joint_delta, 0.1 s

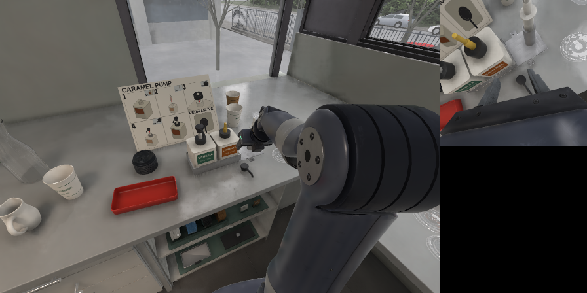R joints 12 16 96 18 38 -22, 545 -59 130, 54 8 -84, 0 -100 -10, 62. Torso joints 454. Base. Head -10 40. Camera 24 139 590, 75 -13 -64, -17 -98 0

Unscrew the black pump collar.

R480495431406605676503 B500500500
